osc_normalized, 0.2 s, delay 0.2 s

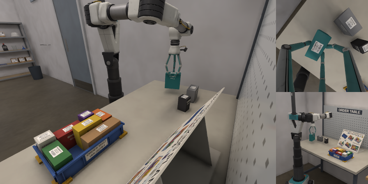R 490 -30 155, 0 1 -100, -11 -99 -1, 45, tips 0 -50 200, 16 10 200, -14 11 200. Base. Camera 469 -982 432, -23 88 -41, 97 24 -4

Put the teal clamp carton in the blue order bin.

[0.000, 0.000, 0.000, 0.000, 0.000, 0.000, 0.65, 0.000, 0.000, 0.000, 0.000, 0.000, 0.000, 0.000, 0.000, 0.000, 0.000, 0.000, 0.000]
